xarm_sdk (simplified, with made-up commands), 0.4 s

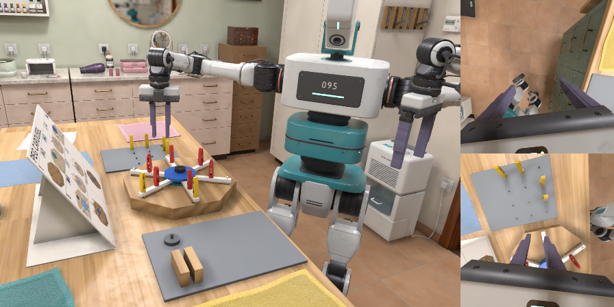R 319 -523 1019, 1 0 -100, -45 89 0, 34. L 364 248 1107, 0 0 -100, 89 -45 0, 115. Base. Camera 1314 146 1442, -86 -35 -38, -39 92 5
right.set_servo_cartesian([319.2, -523.1, 1019.4, -179.8, 0.4, -153.1])
right.set_gripper_position(224)
left.set_servo_cartesian([364.1, 248.2, 1107.2, 179.8, -0.1, 63.4])
left.set_gripper_position(763)
base.move(0.0, 0.0, 0.0)

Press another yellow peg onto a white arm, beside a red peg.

right.set_servo_cartesian([230.1, -559.1, 989.4, -180.0, -0.2, -136.1])
left.set_servo_cartesian([364.1, 248.2, 1107.3, 179.8, -0.2, 63.4])
